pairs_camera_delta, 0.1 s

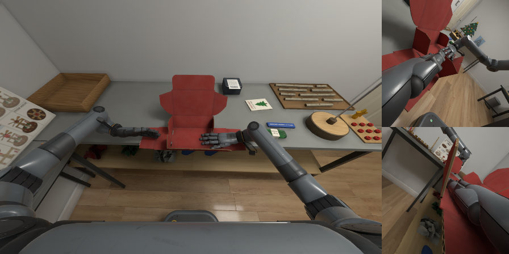R 140 118 724, -41 54 73, -91 -31 -28, 28, tips 59 103 74, 33 142 96, 6 153 101, -22 144 97. L -236 86 592, 56 75 -34, -79 37 -49, 28, tips 57 -103 74, 33 -143 96, 6 -152 102, -22 -145 97. Base. Head 0 52. Camera 1369, 0 -62 -78

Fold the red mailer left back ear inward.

R: position x=+3 y=+12 z=+9 rotation rx=-1.4 ry=+2.7 rz=-3.1 grip=-15 thumb thumb_x=+0 thumb_y=+0 thumb_z=+0 index index_x=-1 index_y=-8 index_z=+8 middle middle_x=+0 middle_y=-14 middle_z=+13 ring ring_x=+1 ring_y=-5 ring_z=+5 | L: position x=+0 y=+1 z=+1 rotation rx=-0.1 ry=+0.0 rz=+0.0 grip=+1 thumb thumb_x=+0 thumb_y=+0 thumb_z=+0 index index_x=+0 index_y=+0 index_z=+0 middle middle_x=+0 middle_y=+0 middle_z=+0 ring ring_x=+0 ring_y=+1 ring_z=+0 | base forward=+0 left=+0 turn_left=+0.0 | head pan=-0.1 tilt=-0.1
